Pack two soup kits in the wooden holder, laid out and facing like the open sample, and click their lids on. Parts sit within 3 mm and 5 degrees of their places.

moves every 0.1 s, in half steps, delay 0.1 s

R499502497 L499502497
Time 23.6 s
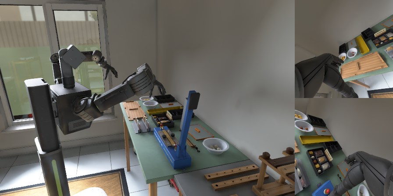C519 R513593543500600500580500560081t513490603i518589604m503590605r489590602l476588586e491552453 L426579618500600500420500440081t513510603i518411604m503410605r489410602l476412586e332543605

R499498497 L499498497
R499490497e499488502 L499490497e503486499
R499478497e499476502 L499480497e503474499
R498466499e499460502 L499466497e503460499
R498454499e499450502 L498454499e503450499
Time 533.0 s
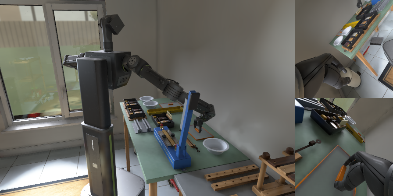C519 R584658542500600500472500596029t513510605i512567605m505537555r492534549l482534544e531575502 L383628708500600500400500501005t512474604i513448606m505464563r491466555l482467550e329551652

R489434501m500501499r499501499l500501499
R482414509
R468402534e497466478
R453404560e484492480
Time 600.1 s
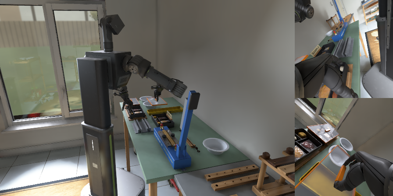C519 R517631631498600499476500597030t513510605i513567605m505537553r491536547l482535543e544582538 L455648606487598485424500565060t513510603i513411604m505464563r491466555l482467550e376591662

L496528499
L496526499
L497522497
L497518497
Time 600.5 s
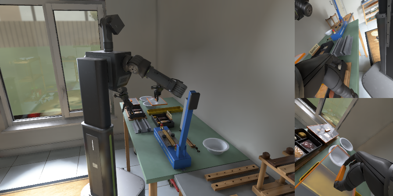C519 R517631631498600499476500597030t513510605i513567605m505537553r491536547l482535543e544582538 L455652606487598485424500565060t513510603i513411604m505464563r491466555l482467550e377593661

hold
L496508499
hold
hold
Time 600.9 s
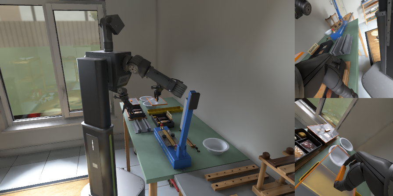C519 R517631631498600499476500597030t513510605i513567605m505537553r491536547l482535543e544582538 L455654606488598485424500565060t513510603i513411604m505464563r491466555l482467550e377594660

hold
hold
hold
hold
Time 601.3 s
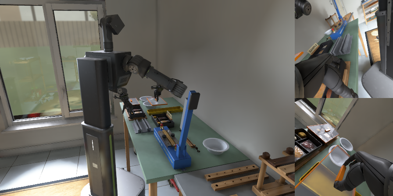C519 R517631631498600499476500597030t513510605i513567605m505537553r491536547l482535543e544582538 L455654606488598485424500565060t513510603i513411604m505464563r491466555l482467550e377594660

hold
hold
Li501501500
Li501502500
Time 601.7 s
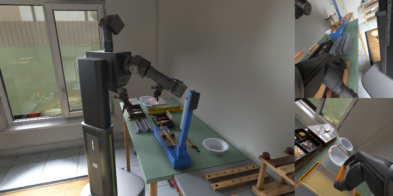C519 R517631631498600499476500597030t513510605i513567605m505537553r491536547l482535543e544582538 L455654606488598485424500565060t513510603i513411604m505464563r491466555l482467550e377594660

Li501503501
Li501504501
Li501505501
L496504499502500501500i500506501
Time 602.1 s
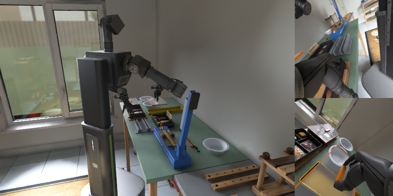C519 R517631631498600499476500597030t513510605i513567605m505537553r491536547l482535543e544582538 L455654606487598485424500565059t513510603i513413604m505464563r491466555l482467550e377594660

L498504499i500506502
L498504499i500506502
L500502500i501507502
L500502500i501507502
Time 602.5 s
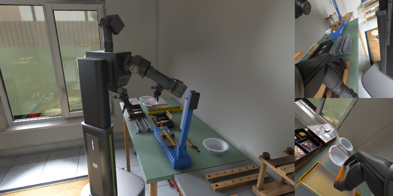C519 R517631631498600499476500597030t513510605i513567605m505537553r491536547l482535543e544582538 L455654606487598486424500565058t513510603i513416605m505464563r491466555l482467550e377594660

L502502501
Li501506501
L502502501
Li501503500
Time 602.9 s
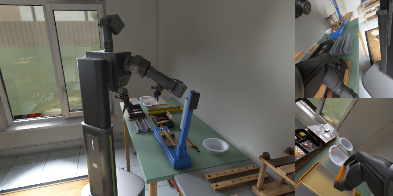C519 R517631631498600499476500597030t513510605i513567605m505537553r491536547l482535543e544582538 L456654606487598486424499565055t513510603i513421606m505464563r491466555l482467550e378594660

L498502499
hold
Li500500501
hold
hold
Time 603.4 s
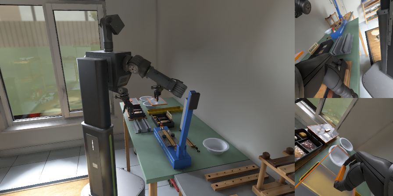C519 R517631631498600499476500597030t513510605i513567605m505537553r491536547l482535543e544582538 L456654606487598486424499565055t513510603i514422607m505464563r491466555l482467550e378594660

Li500500499
Li500499499
L494500500501500498500i500497499
L494496500i500493499
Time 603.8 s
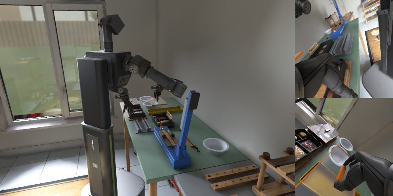C519 R517631631498600499476500597030t513510605i513567605m505537553r491536547l482535543e544582538 L456654606487598486424499565055t513510603i513421606m505464563r491466555l482467550e378594660

L494490500i500491498
L498486499
L502482501
L509484503
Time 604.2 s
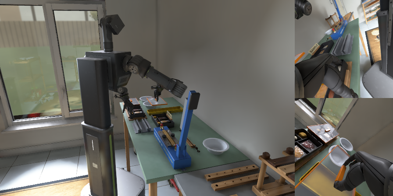C519 R517631631498600499476500597030t513510605i513567605m505537553r491536547l482535543e544582538 L456652607488598486424500565060t513510603i513412604m505464563r491466555l482467550e377593661

L520488504
L525494506
L527498507
L522500505
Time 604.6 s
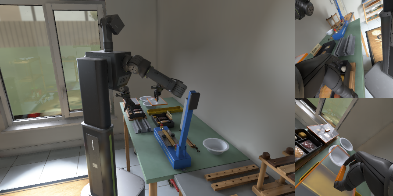C519 R517631631498600499476500597030t513510605i513567605m505537553r491536547l482535543e544582538 L460650608488598486424500565060t513510603i513412604m505464563r491466555l482467550e380593661

L514504503
hold
hold
Rt500516498 L498502499
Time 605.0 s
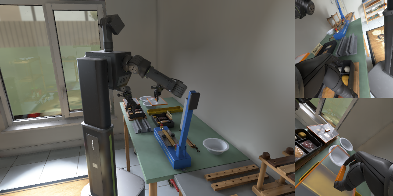C519 R517631631498600499476500597030t513510605i513567605m505537553r491536547l482535543e544582538 L462650608488598486424500565060t513510603i513412604m505464563r491466555l482467550e383593662

hold
hold
hold
hold
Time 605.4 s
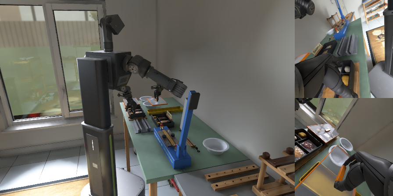C519 R517631631498600499476500597030t512510605i513567605m505537553r491536547l482535543e544582538 L463650608488598486424500565060t513510603i513412604m505464563r491466555l482467550e383593661

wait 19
Rt502516498
hold
hold
hold
hold
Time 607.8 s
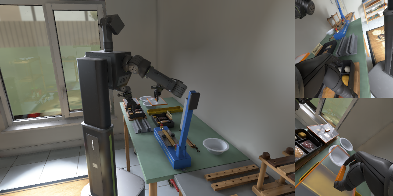C519 R517631631498600499476500597030t513510605i513567605m505537553r491536547l482535543e544582538 L463650608488598486424500565060t513510603i513412604m505464563r491466555l482467550e383593662

hold
hold
hold
hold
hold
hold
hold
hold
hold
hold
hold
hold
hold
hold
hold
hold
hold
hold
hold
hold
hold
hold
hold
hold
hold
hold
hold
hold
hold
hold
hold
hold
hold
hold
Rt500516498
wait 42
Rt502516498
hold
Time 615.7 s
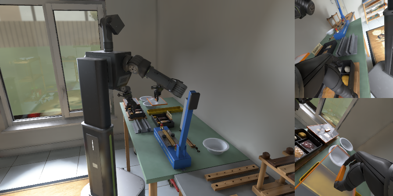C519 R517631631498600499476500597030t513510605i513567605m505537553r491536547l482535543e544582538 L463650608488598486424500565060t513510603i513412604m505464563r491466555l482467550e383593662

hold
hold
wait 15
Rt500516498
hold
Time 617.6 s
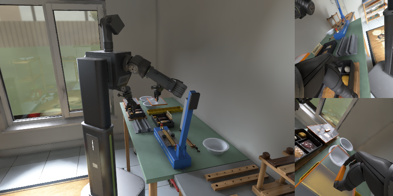C519 R517631631498600499476500597030t513510605i513567605m505537553r491536547l482535543e544582538 L463650608488598486424500565060t513510603i513412604m505464563r491466555l482467550e383593662

hold
hold
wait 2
L496486499t500491501i499508501
L496468501t500489501i499514501
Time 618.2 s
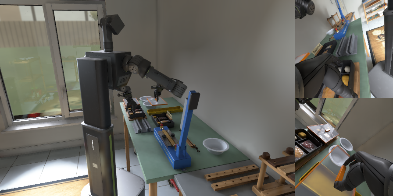C519 R517631631498600499476500597030t513510605i513567605m505537553r491536547l482535543e544582538 L463650608488598486424500565060t513510603i513412604m505464563r491466555l482467550e383593662

L488446511t500490501i500509501
L479434527501498498500t500492500i500506500
L460442558503494497500t500494501i500504501m500500499
R492502499 L441458588506490496500t500494501i500505501m500500498r500500499l501500499
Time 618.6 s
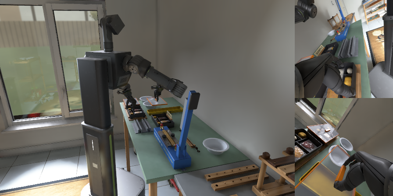C519 R517631631498600499476500597030t513510605i513567605m505537553r491536547l482535543e544582538 L462643610488598486424500565043t513499604i513423605m505464563r491466555l482467550e381590664

R482502496 L428474609508488496500t500497500i500502500m500500499r500500501l501500500
R468504494 L421480617508488496500t500497500i500503500m500500499r500500499l500500499e415432516
R451504490 L420482619508488496500t500498500m500500498r500499498l500500499
R435506485 L422482621508488496500t500502500i500499500m500500501r500500501l500500501
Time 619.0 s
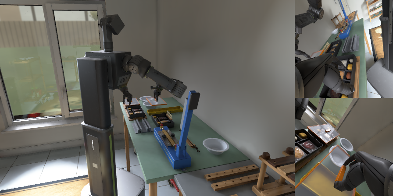C519 R516631631498600499476500597030t513510605i513567605m505537553r491536547l482535543e543583538 L452637625491599489420500560035t513493605i513428606m505464561r492466555l482467549e366581667

R415508482 L422482621508488496500r500500501
R399510479 L422482621508488496500
R382512475 L422482621508488494500
R372514474 L420482621508488494500
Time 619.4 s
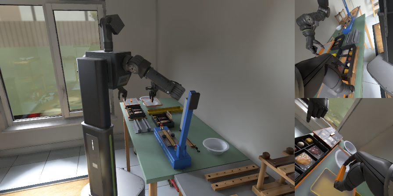C519 R504632629498600499476500597030t513510605i513567605m505537553r491536547l482535543e540587538 L440634645494600492416500555037t513495605i513427606m505464562r492466555l482467550e350570665

R368514473e458556524 L420482621508488494500
R368516473e454556525 L422482620508488496500
R382522475 L428484609506488496500
R401532480 L436486597506490496500
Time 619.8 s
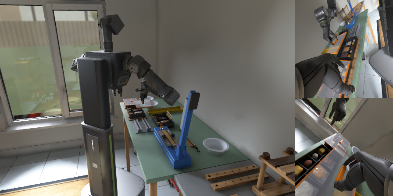C519 R484634625499600499476500597030t513510605i513567605m505537553r491536547l482535543e533598542 L428630665498600496413500549037t513495605i513427606m505464562r492466555l482467550e340562660

R433544486 L449490576505492497500
R461552491 L463494555505494497500
R483548494 L477498532
R495538496
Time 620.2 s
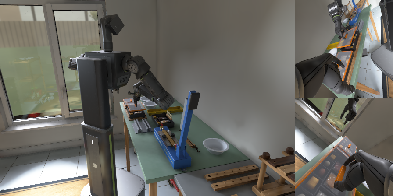C519 R472640622498600499476500597030t513510605i513567605m505537553r491536547l482535543e525605543 L420628679500600499410501545037t513495605i513427606m505464562r492466555l482467550e336559658

R497524497
hold
hold
hold
